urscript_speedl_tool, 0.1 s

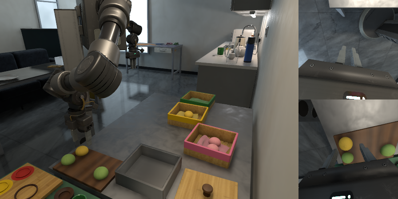R -292 466 689, 1 100 0, 89 -1 -45, 68. L -129 326 1483, 0 100 -1, -65 -1 -76, 16. Base. Camera 548, 0 38 93, 100 1 0

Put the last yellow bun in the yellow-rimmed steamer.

speedl(in_tool([0.001, -0.004, 0.145, 0.00, 0.00, 0.00]), a=5) # right
rq_move(97) # right
speedl(in_tool([0.000, 0.000, 0.000, 0.00, 0.00, 0.00]), a=5) # left
rq_move(217) # left
set_base([0.000, 0.000, 0.00])
